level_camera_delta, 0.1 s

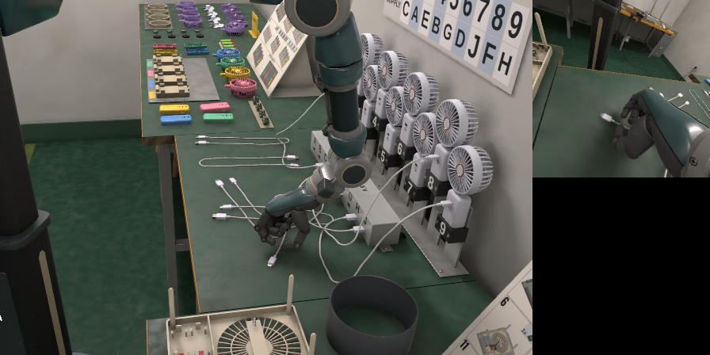R 53 654 839, -9 97 -23, -94 -1 33, 5, tips 17 32 107, 18 62 108, 6 44 74, -10 40 66, -22 39 59. Base. Camera 1470, 2 51 86, 100 -4 0

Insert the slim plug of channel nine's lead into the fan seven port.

R500501499t500500500i500500500m500500500r500500500l501500500 B500500500
